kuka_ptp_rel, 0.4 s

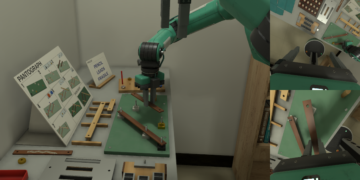R joints 44 53 -65 119 -120 90 -51, 458 -249 880, 0 0 -100, -94 -35 0, 21. L joints 91 26 -65 108 100 -114 85, 492 73 1237, 0 0 -100, 0 -100 0, 110. Torso joints 718. Base. Camera 723 698 1361, -20 -90 -40, -98 21 0

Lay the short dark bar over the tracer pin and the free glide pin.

R: PTP_REL {A1 -1.19, A2 0.45, A3 -0.75, A4 0.06, A5 -1.53, A6 -1.52, A7 -0.53}
R: GRIP(0.0)
L: PTP_REL {A1 0.02, A2 -0.02, A3 0.00, A4 0.05, A5 0.02, A6 0.00, A7 0.07}
